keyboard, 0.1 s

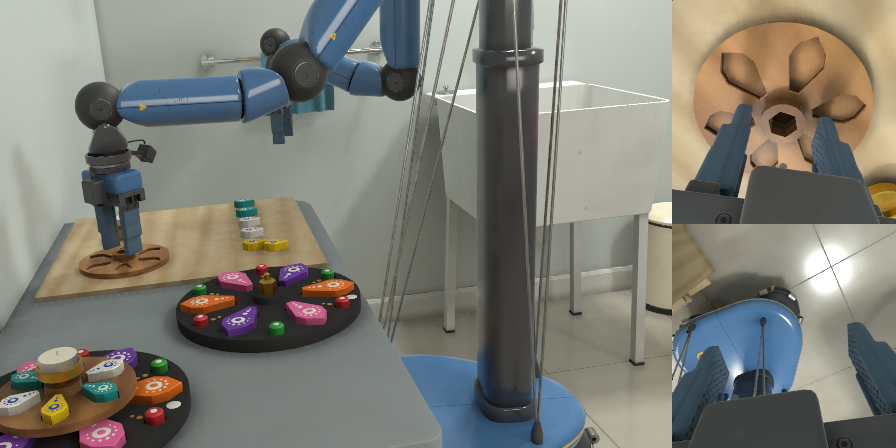R -152 328 1831, 0 100 0, 14 0 99, 94. L -371 365 1134, 0 100 0, -79 0 61, 48. Base. Camera 1207, -2 30 95, 100 6 0

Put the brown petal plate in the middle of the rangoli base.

L> f3
